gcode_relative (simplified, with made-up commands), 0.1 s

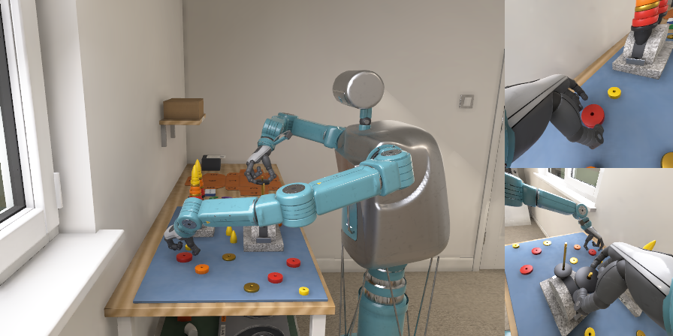R 441 -41 204, -22 36 -91, 86 51 0, 31, tips 15 15 110, 16 78 110, 6 45 63. L 690 142 36, -21 -37 -91, -88 48 0, 40, tips 15 -9 116, 15 -84 116, 6 -43 74. Base. Camera 514 1286 573, -3 -97 -23, -100 2 1

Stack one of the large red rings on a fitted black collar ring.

T1 G91 G1 X0.1 Y0.0 Z-16.3 A0.0 B0.0 C0.0 S16.1
T2 G91 G1 X0.5 Y-0.5 Z-2.9 A0.0 B0.0 C0.0 S39.6
